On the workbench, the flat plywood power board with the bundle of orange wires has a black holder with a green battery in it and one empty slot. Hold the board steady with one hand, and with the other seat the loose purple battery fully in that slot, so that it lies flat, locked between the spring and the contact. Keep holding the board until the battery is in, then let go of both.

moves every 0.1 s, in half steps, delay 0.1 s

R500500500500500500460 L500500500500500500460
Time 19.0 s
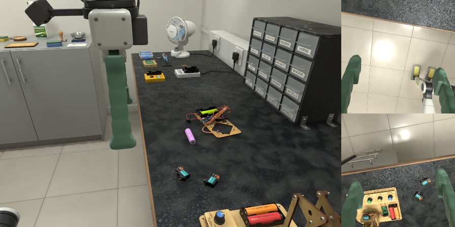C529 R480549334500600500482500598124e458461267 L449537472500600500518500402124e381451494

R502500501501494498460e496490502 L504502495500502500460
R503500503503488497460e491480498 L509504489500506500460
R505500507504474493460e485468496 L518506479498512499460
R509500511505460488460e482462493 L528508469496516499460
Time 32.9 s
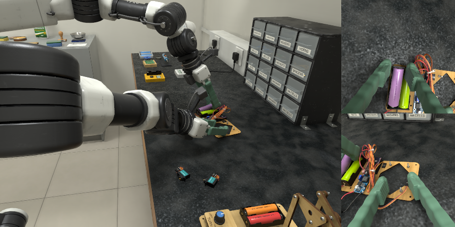C529 R538600412569546556563500422034e464525304 L540596446548587508534490406026e434511459

L512484505513498500500
L509484505513498500500
L509486508511498499500
L513492506
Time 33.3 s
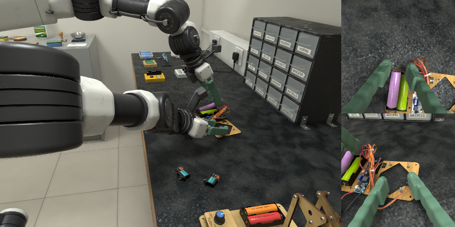C529 R538600412569546556563500422034e464525304 L542591447549585517535499406026e436509454

L518498507502500501474
L518502507502500501500
L516504506
L512508505
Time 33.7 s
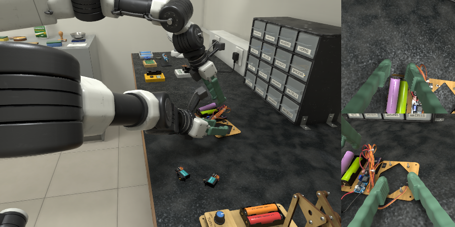C529 R538600412569546556563500422034e464525304 L545591448549586518535500406026e438509450

L509508502
hold
L504506501
hold
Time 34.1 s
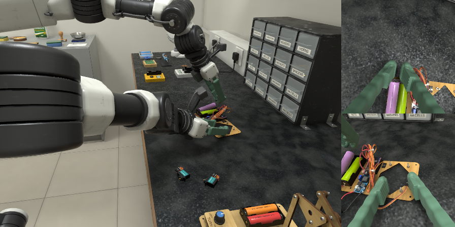C529 R538600412569546556563500422034e464525304 L546592449549586518535500406000e438510449

hold
hold
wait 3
L503506503
L505506504
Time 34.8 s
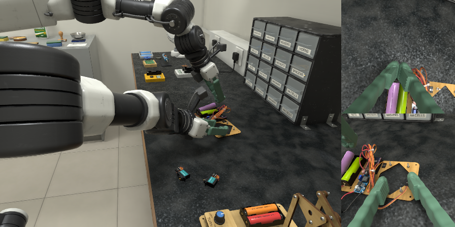C529 R538600412569546556563500422034e464525304 L546592449549585518535500406000e438510449

hold
hold
L503504500
hold
L488504495
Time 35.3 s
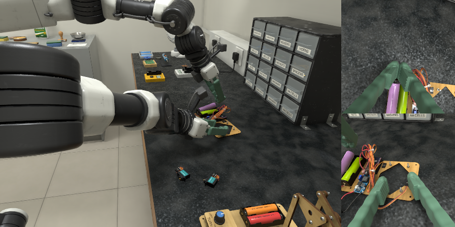C529 R538600412569546556563500422034e464525304 L546592449549585518535500406000e438511448

L472500490499498502500
L459502484e482480543
L453508481e482484543
L459514484e482490537
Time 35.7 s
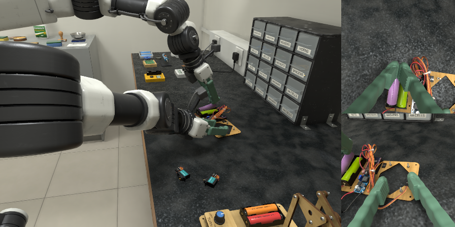C529 R538600412569546556563500422034e464525305 L538592445548586518536500407000e435507457

L472518490e488498524
L485520496e497506510
L494520498
L500518497
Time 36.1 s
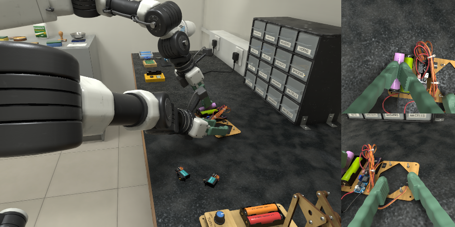C529 R538600412569546556563500422034e464525305 L533595444548586518536500407000e433508461

L503516500
L503516500
hold
L503506500
L504494501
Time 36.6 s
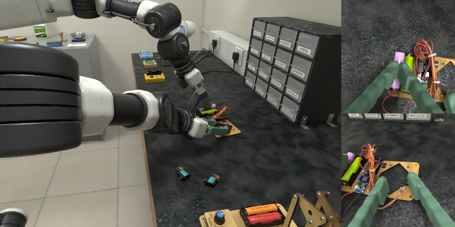C529 R538600412569545556563500422034e464525305 L533595444548586518536499407000e433508461

L520484507
L540478515
L550488518
L551498520
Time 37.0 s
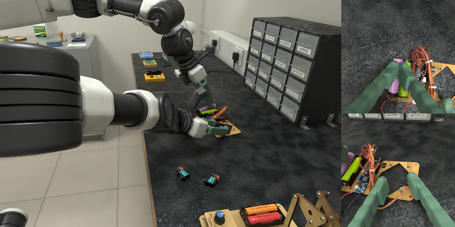C529 R538600412569546556563500422034e464525305 L538592446548586518536499407000e436508455

L543506518
L529506512
L515506507
L507506504
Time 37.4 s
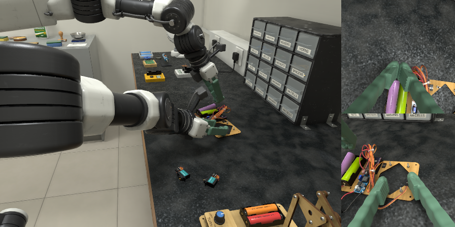C529 R538600412569546556563500422034e464525305 L546592449548586518536499407000e438510448

hold
hold
L498508499
L494514498
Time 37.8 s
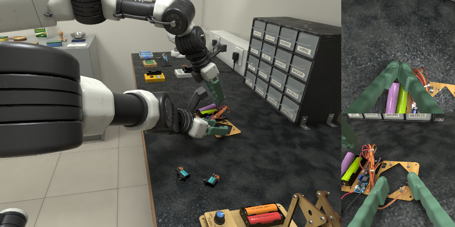C529 R538600412569546556563500422034e464525305 L546592449548586518536500407000e438511448

L493516499
L496512499
L497510497
L497512497
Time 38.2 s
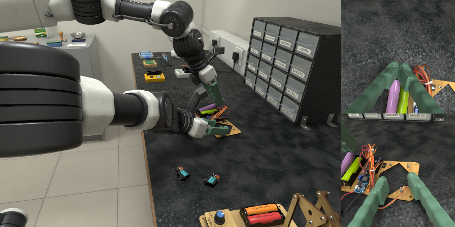C529 R538600412569546556563500422034e464525305 L544594448548586518536499407000e438511451

L495514496
L497514497
L503510503
L505510504
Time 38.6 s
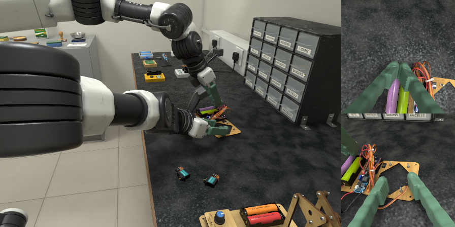C529 R538600412569546556563500422034e464525305 L543596448548586518536500407000e437512451

L509504502
L510498503
L500492500
L490488497
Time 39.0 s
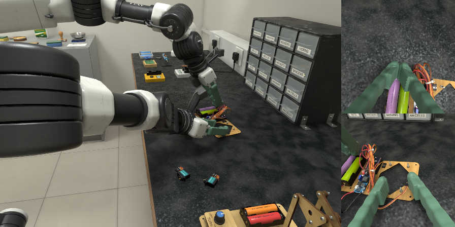C529 R538600412569546556563500422034e464525305 L544595448548586518536500407000e438512451

L482494493e493482520
L480504493
L484514494
L491520498
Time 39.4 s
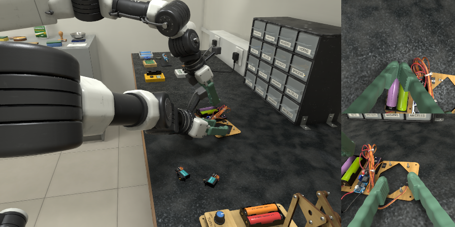C529 R538600412569546556563500422034e464525305 L540594447548586518536500407000e436509455

L498524499
L501524498
L503520500
L503518500
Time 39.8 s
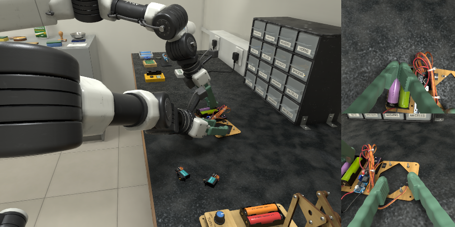C529 R538600412569545556563500422034e464526305 L539596446549585518536499407000e436511456

L503504500
L503488500
L503470500
L502460501
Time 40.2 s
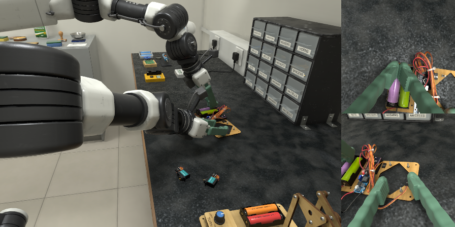C529 R538600412569546556563500422034e464525304 L539593446548586518536500407000e435509456

L502474501
hold
hold
hold
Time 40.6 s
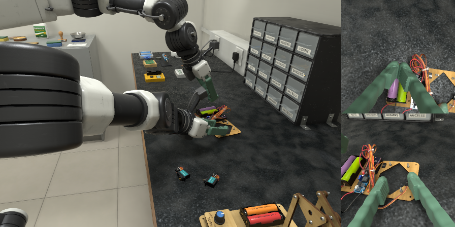C529 R538600412569546556563500422034e464525305 L539589446548586518536500407000e435507456

R498518496 L500498500500500500540
R497510495 L497492500500500500540
R492496494e503480497 L491480498500500500540
R488478490 L487470494500500500540
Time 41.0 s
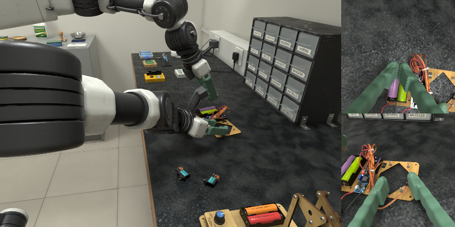C529 R538599412569547555563500422034e464524304 L538588446548586518536499407011e434505458

R482458485 L482460493500500500540e491468511
R472446477500500500540 L481458492502500501540
R459446468499500502540 L481460492502500501540
R452448460499500502540 L482466493499500502537
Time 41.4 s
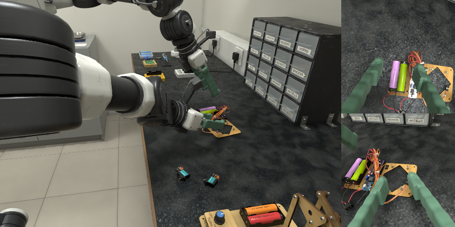C529 R531589407569547555563500422036e467514296 L534579444548586519536500407067e432499460

R451454459500500500540 L487476497
R454462464500500500540 L494486498
R465474473500500500529 L498494499
R479482482 L500498500
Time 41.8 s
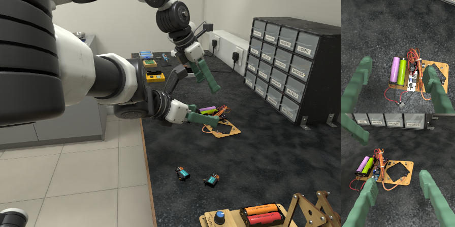C529 R522581399569547555563499422082e468507287 L532575443548586518536500407090e431497461

R489492491
hold
hold
hold
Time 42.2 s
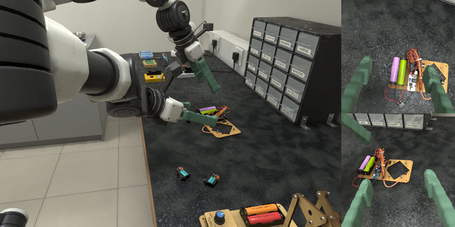C529 R521580398569547555563500422090e468506285 L532575444548586518536500407090e431497461

hold
hold
hold
hold
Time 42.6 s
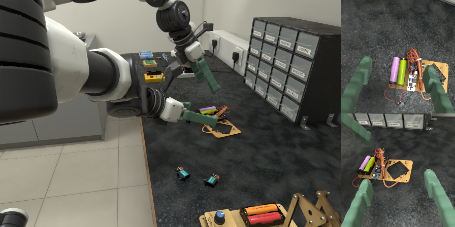C529 R521580398569547555563499422090e468506285 L532575444548586518536500407090e431497461

L498498499
hold
L497498500
hold
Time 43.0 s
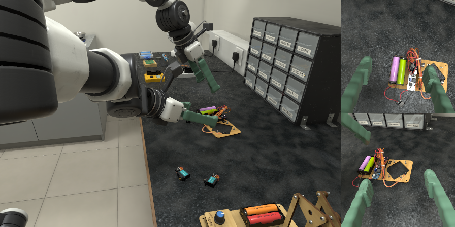C529 R521580398569547555563499422090e468506285 L532575443548586518536500407090e431497461

hold
hold
hold
hold
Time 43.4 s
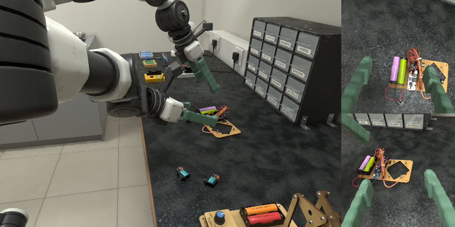C529 R521580398569547555563499422090e468506285 L532574443548586518536500407090e431497462

hold
hold
hold
hold
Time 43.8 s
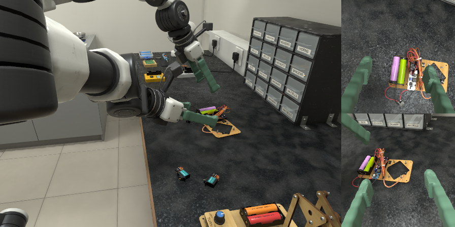C529 R521580398569547555563499422090e468506285 L532574443548586518536500407090e431497462

hold
hold
hold
hold
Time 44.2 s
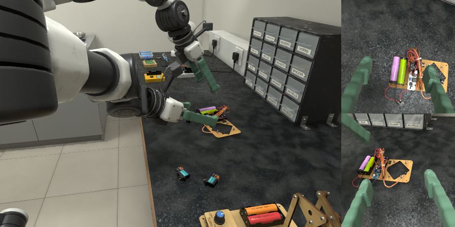C529 R521580398569547555563499422090e468506285 L532574443548586518536500407090e431497462

done
